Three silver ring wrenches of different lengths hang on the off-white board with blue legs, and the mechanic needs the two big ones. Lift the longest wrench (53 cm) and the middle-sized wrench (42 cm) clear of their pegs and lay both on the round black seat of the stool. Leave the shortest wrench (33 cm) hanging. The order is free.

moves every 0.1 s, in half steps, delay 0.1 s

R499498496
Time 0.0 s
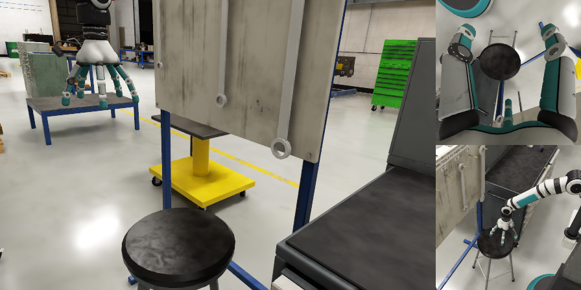C519 R425536445500600500575500567158t500410647i585472647m553573647r447573647l415472647e382410376

Ri502499499l498499499
Ri510497495l490497495
Ri519494489l481494489
Ri518494489l482494489
Ri516495489l484495489
Ri512496490l488496490
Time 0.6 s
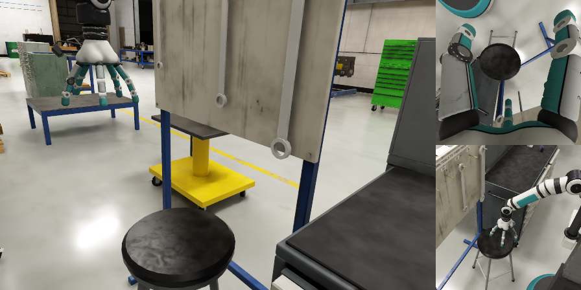C519 R425536445500600500575500567158t500410647i604466636m553573647r447573647l396466636e382410376

hold
hold
R501498498
R508496503505504498500t500504500i501500500m498497500r502497500l499500500
R514496509510510497500t500507500m496494500r504494500
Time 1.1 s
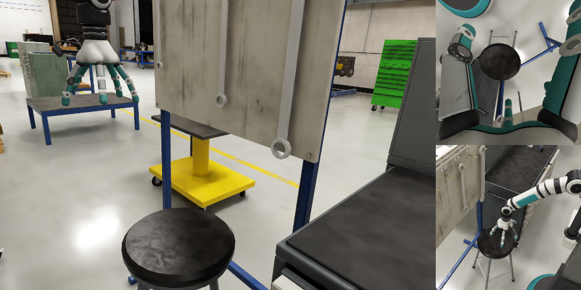C519 R426536445501600501575499566158t500411647i613463629m552572647r448572647l387463629e382410376

R524494515515514495500t500510500m494492500r506492500
R531494520520518492500t500511500m494491500r506491500
R537492526525524490500t500509500m494491500r506491500
R539490529527526490500t500507500m494491500r506491500
R539490529527526490500t500505500m493491500r507491500
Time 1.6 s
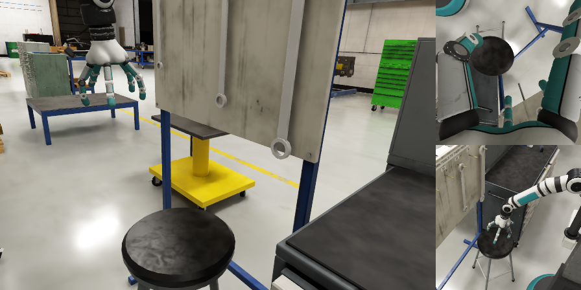C519 R434535452509598518585483549131t500426647i613463629m543559647r457559647l387463629e383410374

R539488529527526489500t500505500m493491500r507491500
R539486529529526489500t500506500m493491500r507491500
R537484528529524489500t500507500m493491500r507491500
R537482526529524489500t500508500m493491500r507491500
R537480526529524491500t500508500m493491500r507491500
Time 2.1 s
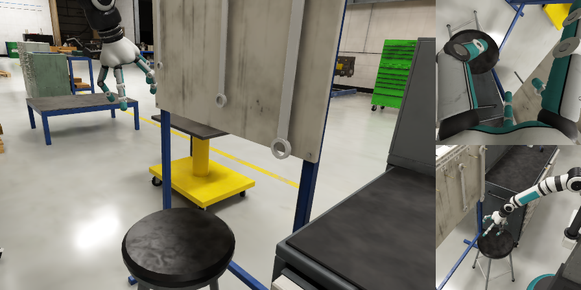C519 R446531462526588540592464518100t500437647i613464629m532545647r468545647l387463629e384409373

R538476524531524492500t500509500m493491500r507491500
R539474522531522490500t500509500m493490500r507490500
R542470519531522490500t500509500m493490500r507490500
R545468518532522492500t500509500m497495500r503495500
R546468514532520492500t500510500m497495500r503495500
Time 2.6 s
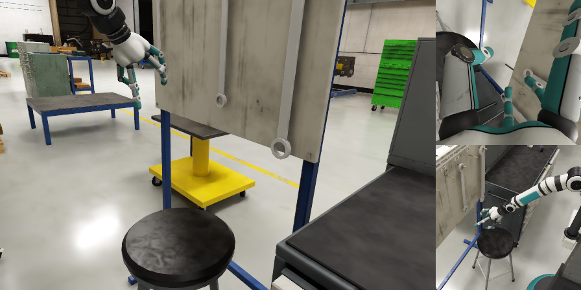C519 R458523469542571556589457488071t500450647i613464629m524533647r476533647l387463629e386410373

R546468514532518492500t500511500
R544470514534518495500t500511500
R540472512536518496500t500506498i499500501m496495498r504495498l501500500
R536472511536518496500t500502500i500500499m499499500r501499500l500500499
R535474508535518498500t500502499m499499499r501499499l500500499
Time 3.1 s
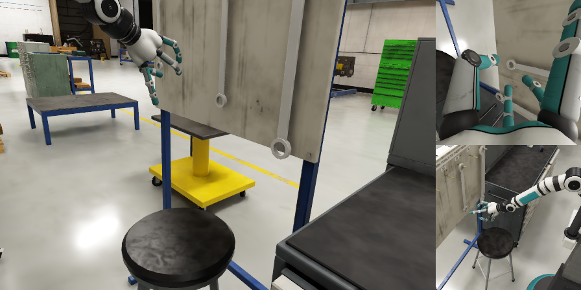C519 R469516473554553566584461463057t500461646i612464630m521528646r479528646l389464630e389413373

R534474506535516498500t500502501m501502501r499502501
R535474504537516498500i503499497l499500500
R533476503537516498500m501501500r499501500
R533476503535514498500i504499496
R533474501536514496500
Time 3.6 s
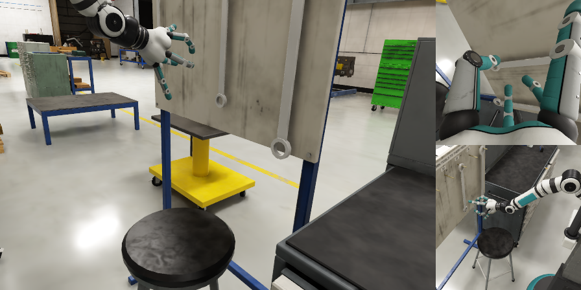C519 R478509475564530571577475441058t500463647i611464631m522530647r478530647l387463629e392418375

R536474500537514496500i503499497
R542476502537514498500
R549478507535512498500
R554480515531512496500
R556484522525510496500
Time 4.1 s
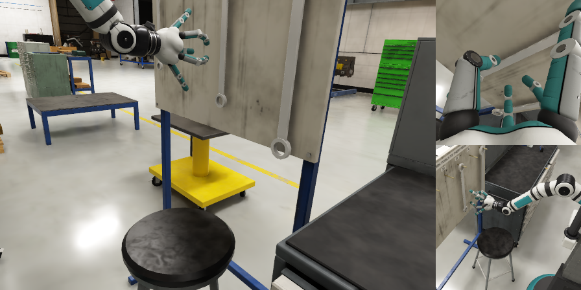C519 R491503478573506568568495427058t500463647i611464631m522530646r478530646l387464629e396429378

R547488523516506497500
R532492518507502498500
R514494509
R504496501
hold
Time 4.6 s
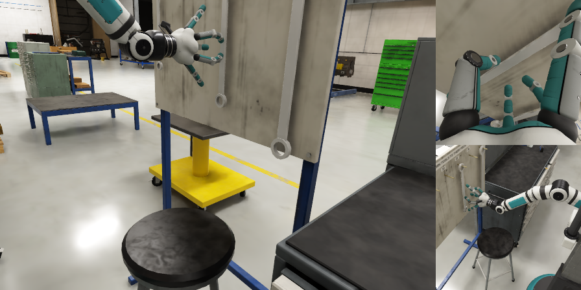C519 R499501482575500566566500425058t500463647i612464630m522530646r478530646l387464629e399437380

hold
hold
hold
R498496495
hold
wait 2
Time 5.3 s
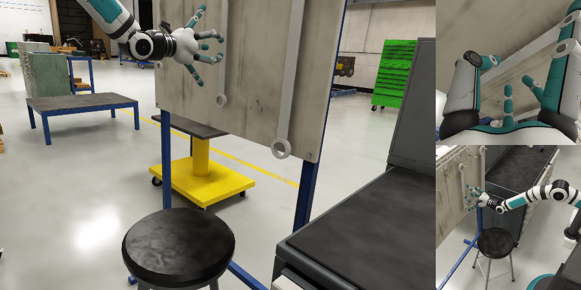C519 R498501482575500566566500425058t500463647i612464630m522530646r478530646l387464629e399437380

R511496506t500503499i501499499m499499500r501499500
R521496514502500501500t500506499m497497500r503497500
R527496518t500506500
R527496518i501500499m497496500r503496500
R524494517500498500500t500504500m498496500r502496500
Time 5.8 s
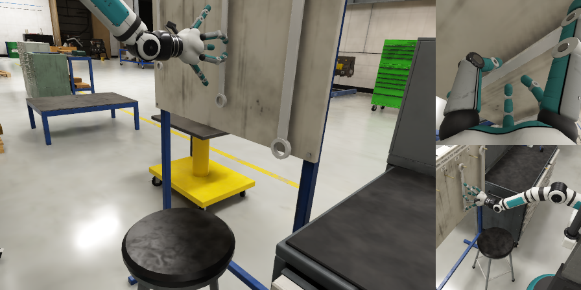C519 R504501486575500566566500425049t500469647i612463630m519527646r481527646l387464629e400444380

R517496512t500505500m498496500r502496500
Rt500505500m498496500r503496500
R501498498t500505500m497497500r503496500
Rt500505500m497497500
R499498497t500505500m497496500r503496500
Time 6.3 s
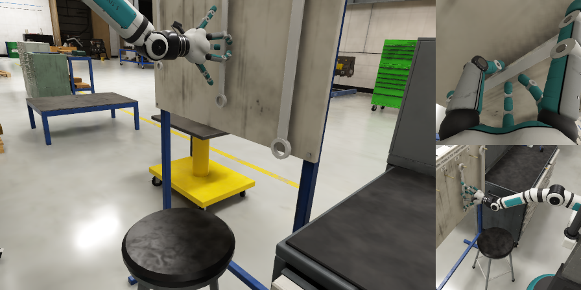C519 R506501488574500567567500426036t500476647i611464631m516522646r484521646l387464629e401448381

Rt500505500m497496500r503496500
Rt500505500m497496500
Rt500505500m497496500r503496500
Rt500500499m497496500r500499500
Rt500505497m498497498r503496498
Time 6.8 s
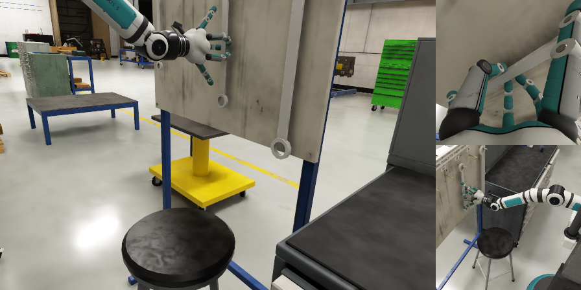C519 R506501488574500567567500426027t500481647i611464631m513518647r487518647l387464629e401448381

Rt500514492i499500501m494491494r507490494l503501502
Rt500523487i496501503m490486490r511485490l506502505
Rt500523486i494502505m490484489r511483489l506502505
Ri493502506m491483489l506502505
Ri494502505r508482489l506502505
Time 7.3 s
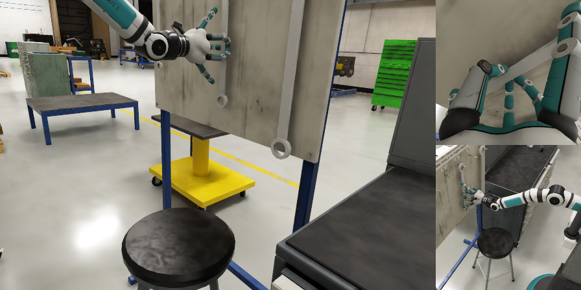C519 R506501488574500567567500426022t500483646i606465635m510517645r490517646l393466635e401448381

R498496495i494502505l506502505
R495488496r507482490l506502504
R491478495m493483490l507502504
R480472484
R468474471m494482490l506502504
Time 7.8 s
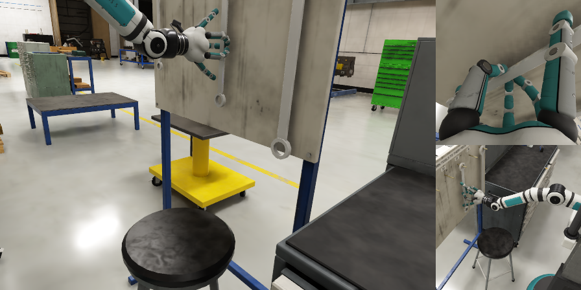C519 R504498487574500567567500426021t500483646i600467640m509517645r489516646l403469641e400443380

R462482465m495482490l507502504
R462488465
R462492465m496482490r507482489l503501501
R462494465
R467494469m496481490l501500500
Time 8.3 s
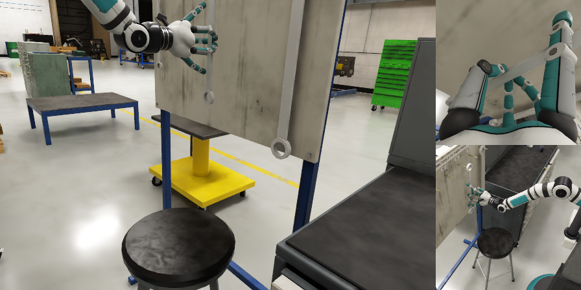C519 R493496478574500567567500426021t500483646i600467640m509517645r489516645l409471644e397429378

R475494474
R486494485m497481491l502500501
hold
hold
Rm497481491r506482490
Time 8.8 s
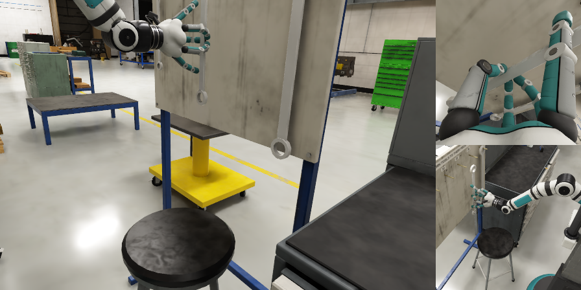C519 R491496476574500567567500426021t500483646i600467640m510516645r489516645l411471645e396426377

hold
R499502496e501514503
R499516496e501526503
R499530497m498481490r505482490e501540503
R499540497e503550503
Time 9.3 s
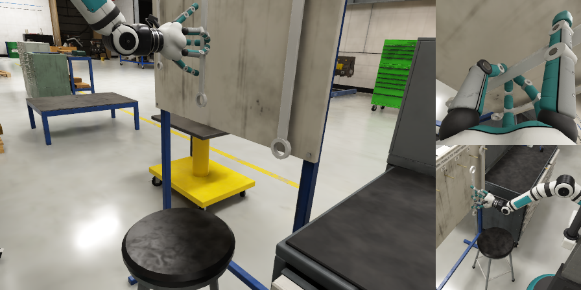C519 R491500475574500567567500426021t500483646i600467640m510516645r489516645l411471645e396430377

R499550497e505558504
R499548496e505556504
R499542496e503550503
R499532497t500523485m499481491r504482491e501544503
R499530497e502544501
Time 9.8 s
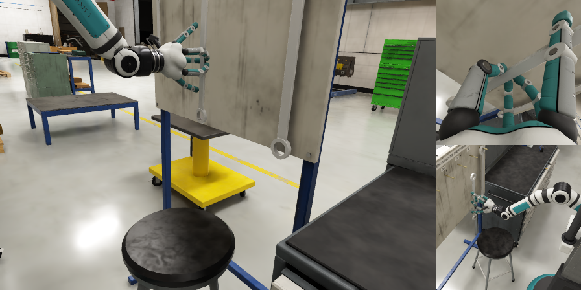C519 R491513475574500567567500426021t500482646i600467640m510516645r489516645l411471645e396442377

R499536497e502548501
R499542496e501552503
R499542497e501552503
R499540497m500481491e501550503
R499536497e501548503
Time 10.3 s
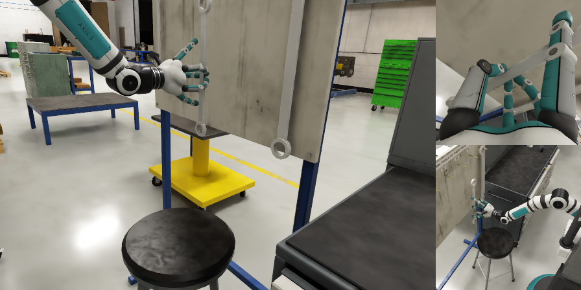C519 R491525476574500567567500426021t500482646i600467640m510516645r489516645l411471645e396453377

R499534496e502546501
R499528496e500540500
R499516497e500530500
Rm501481491r503483491
R499496497
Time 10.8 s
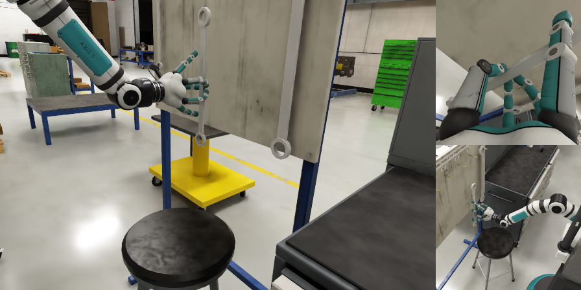C519 R491531476574500567567500426021t500482646i600467640m510515645r489515645l411471645e396461377

hold
hold
hold
R496504494499500504500
R493512489496500505500
R490520486493500508500m502481492r502483492
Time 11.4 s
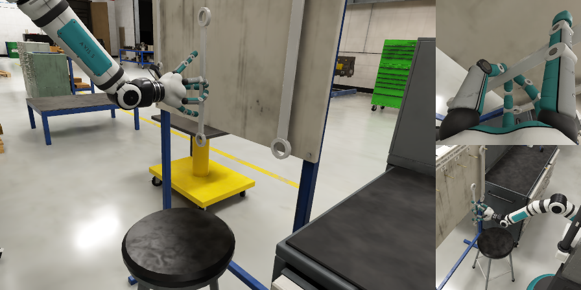C519 R490532475574502567567501426021t500482646i600467640m511515645r489515645l411471645e395460377

R488528481489500513500
R483536475486498516500
R480546472483498519500
R477554469481498523500
R473560463478498526500
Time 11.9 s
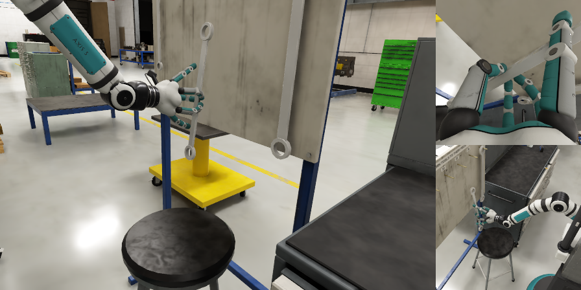C519 R487543470572520566567501426022t500482646i600467640m511515645r489515645l411471645e395456374

R470562459477498528500t499524484r501483492
R470560459477498528500
R468564459475498527500
R470564459475498527500
R468564459475498527500
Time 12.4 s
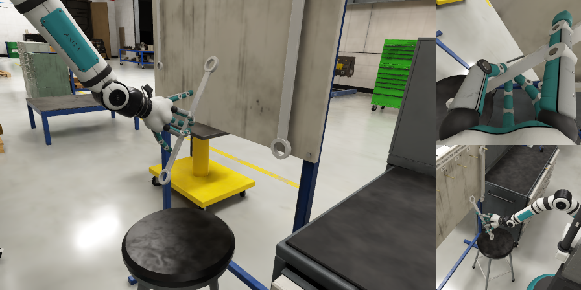C519 R478562459562551560569502427022t500482646i600467640m511515646r489515645l411471645e395452372

R469564457475498527500
R469566457475498527500
R470568459475498527500
R472572465476498525500
R476576466476500525500m503481491r500483492
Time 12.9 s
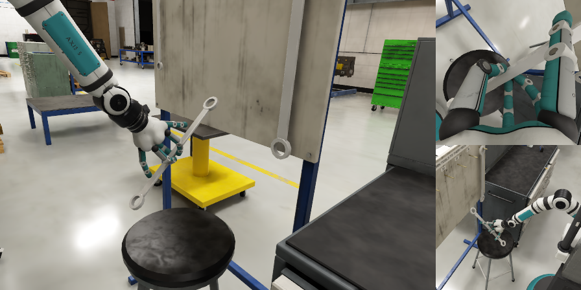C519 R470582449545577546569503428022t500482646i600467640m511515646r489515645l411471645e397456372

R483578471475500527500
R489576473473500527500
R494574476473502527500
R497570478473502527500
R501566479473502527500
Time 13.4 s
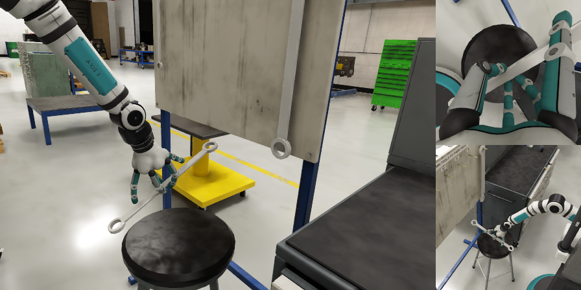C519 R466604442524594525568503427022t500482646i600467640m512515645r489515645l411471645e403472376

R501562479472502524500
R499560478475502523500
R497558480480502520500t500525483m502482492r499482492
R496556482486502514500
R497550486491500507500
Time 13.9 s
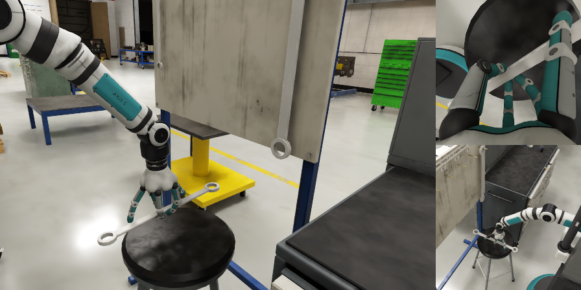C519 R466622436503600503567501425022t500482646i600467640m512515645r489515645l411471645e406497377

R497540490495500502500
R498526495
R497512497
Rr498482492
hold
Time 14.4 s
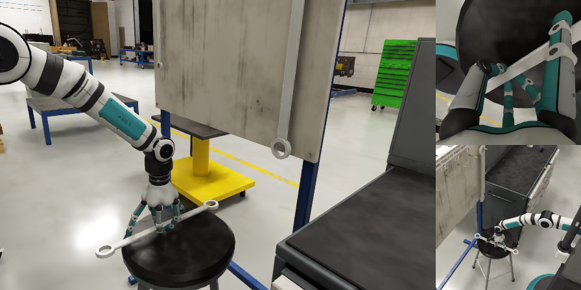C519 R465630434501600500567499425022t500482646i600467640m512515645r489515645l411471645e406506377

hold
hold
hold
R499500497
R499504497
R499508497
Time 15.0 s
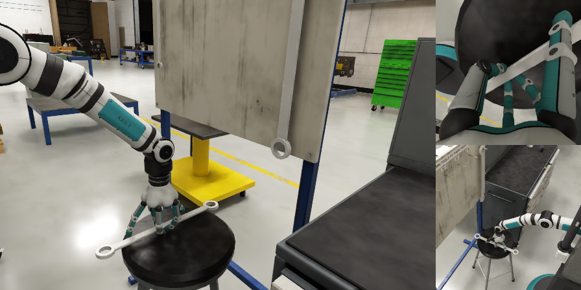C519 R465631434501600500567499425022t500482646i600467640m512515645r489515645l411471645e406507377

R500506500r497482493
R499508497
R499506497
R499506497
R499508497
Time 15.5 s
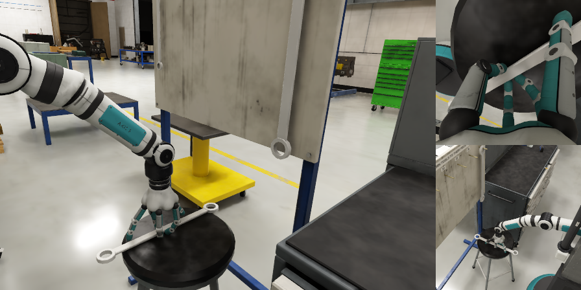C519 R465634435501600500567500425022t500482646i600467640m512515646r489516646l411471645e406510377

R499494497
hold
hold
hold
hold
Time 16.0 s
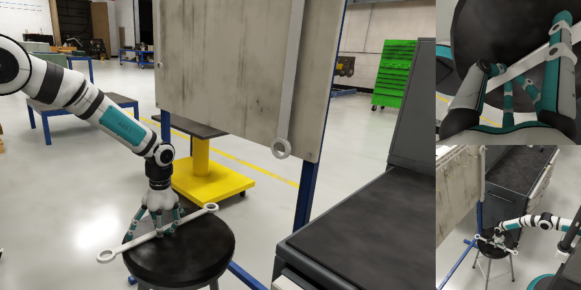C519 R465634435501600500567500425022t500482646i600467640m512515646r489516646l411471645e406510377

hold
R499498497t500518489m500488495r499487495
Rt500505498m500496499r499496499
Rt500499500m501500500r499500500
Rm501500500r499500500
Rt500499500r499500500
Rm501500499r499500499
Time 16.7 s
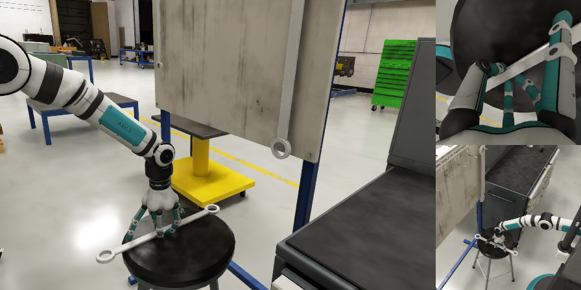C519 R465634435501600500567500425026t500480646i600467640m512518646r488517646l411471645e406510376

Rt500497499m503502499r498503499
Rt500492500i505499496m505505500r495506500l491497495
R497498497t500490500i506498495m506506500r495506500l487496492
Ri507498495m503504501r497503501l487496492
Rt500495501i509497492m500501501l487496491
Rt500497501i508497493l490497493
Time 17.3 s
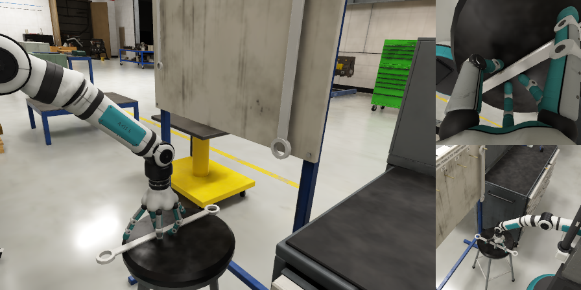C519 R465634434501600500567500425042t500470646i607465635m518523646r483523646l398466637e406510377

Rt500499500m499500500l490497492
Rt500506498i501500500m497496498r503496498l496499497
Rt500511496i494502505m495493496r506493496l504502504
R499494497i494502505r505493497l506502505
R501476498t500500499i498501502m500500499r500500499l503501503
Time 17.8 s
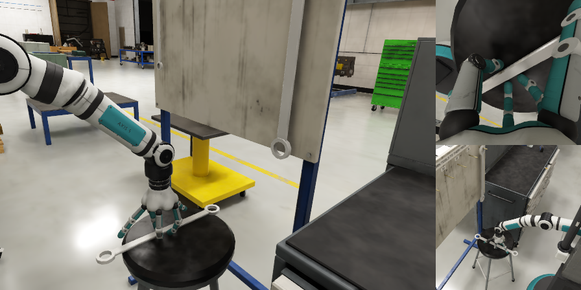C519 R465634434501600500567499425030t500477644i608465634m514519644r487519644l392465633e406510377

R503456499t500487502i502499498m507510502r493510502l497499497
R508436501503500497500t500481504i505498495m510515503r489515503l493498494
R517422500505502493500i505499496m509513503
R534412499510502484500i507498494r494508501l496499496
R547410498514502478500l496499496
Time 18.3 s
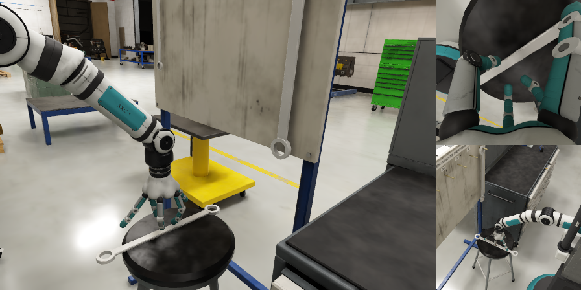C519 R468619435505600503566499425059t500462647i609465632m522530647r478530646l390465632e407491376

R554414496518502474500t500499500m501501500l496499496
R557418495520500473500l496498496
R558420493521500471500
R557418490522500469500
R551416488523500470500l497499497
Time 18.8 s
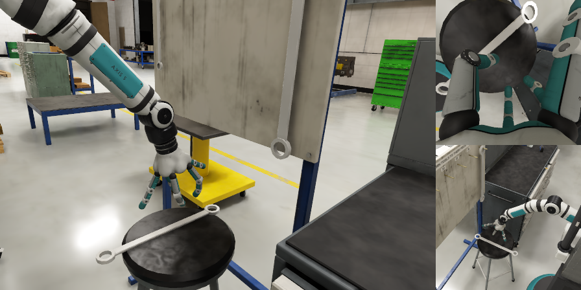C519 R484597434529594520565496424064t500460647i613463629m523532647r476532646l389464631e407470370

R550414486523500472500
R548412485523500472500
R547410483523500472500
R545406480525500473500
R546404478525500473500
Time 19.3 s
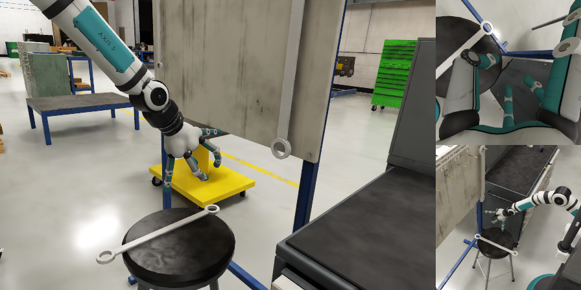C519 R498573431552577538564496423064t500460647i613463629m523532647r476533646l389464631e405454361

R549402477525500471500
R550402478525498471500
R550404480525498471500
R550406480525498471500
R548408483525498471500
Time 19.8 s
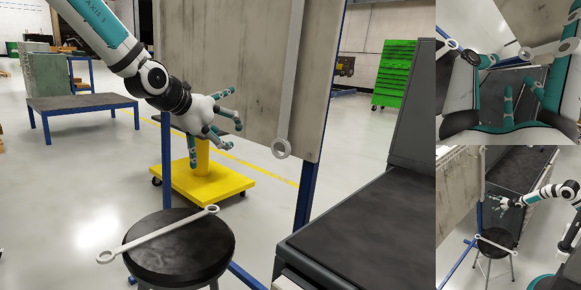C519 R512547426568550554563497423064t500460647i613463629m523532647r476533646l389464631e405446353

R550410486527496471500
R548416490527496471500
R551420495527496471500
R560424504527496473500
R566432517526496475500
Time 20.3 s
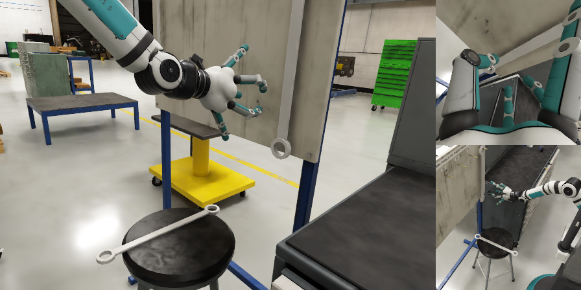C519 R526524424575517564565499424064t500460647i613463629m523532647r476533646l389464631e410448348

R566454530519498483500
R557472535510498489500
R541484534
R524492523503500497500
R509496512
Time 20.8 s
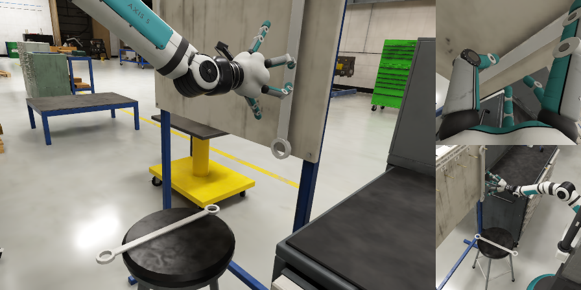C519 R541514432574501567567500426064t500460647i613463629m523532647r476533646l389464631e416461351

hold
hold
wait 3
R496500501
hold
hold
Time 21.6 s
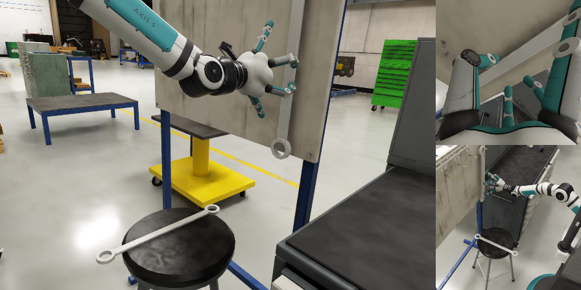C519 R542515433574500567567500426064t500460647i613463629m523532647r476533646l389464631e416462352

R498496499
hold
R500496500t500503500m498498500r501499500l498500498
R510498508t500506500m497496500r503496500
R519496517m497496500
R524496521t500506500m497495500r503496500l498499498
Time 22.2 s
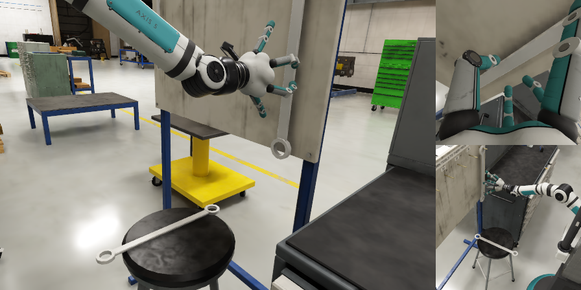C519 R544514435574500567567500426056t500465647i613463629m521529647r478530646l390464632e417466353

R524496521t500506500m497495500r503496500
R519498517t500505500m497495500r503496500
R514498515t500506500m497496500r503496500
R506496508t500505500m496496500r503496500
Rt500505500m496496500r503496500
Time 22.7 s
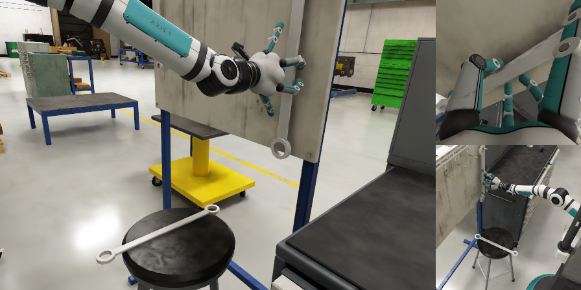C519 R550514440574501567567500426041t500473647i613463629m517523647r482525646l389464631e419474355

Rt500505500m496495500r503496500
Rt500506500m497495500r503496500
Rt500506500m500499500r503496500
Rt500500499r503496500
Rt500507497i499500500m496493497r503496498
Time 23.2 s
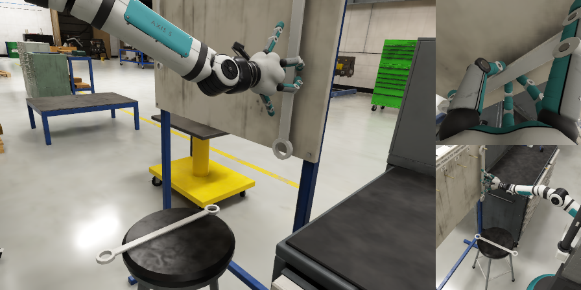C519 R550514440574500567567500426033t500477648i613463629m515521648r486521647l389464631e419474355

Rt500515491i497501503m490486492r507489493l501500501
Rt500524486i494502505m487481488r510484489l505501504
Rt500525485i494502505m487481488r510484490l507502506
Ri494502505m490481489l507502506
Ri494502505r508484491l506502505
Ri494502505m492480489r507483491l505502504
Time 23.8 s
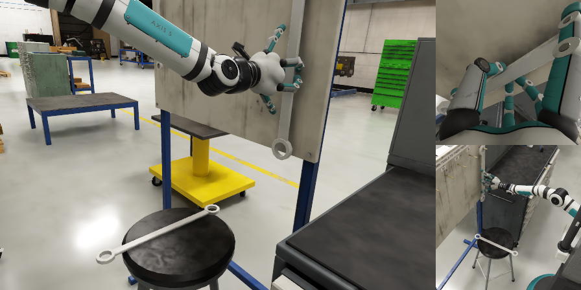C519 R550514440574500567567500426028t500479646i606466635m511519646r489519645l395466636e419474355

Ri494502504
R496496499i494502504l503501502
R494486498
R491476497t500523486i494502503m493480489r506483491
R479468488l501501501
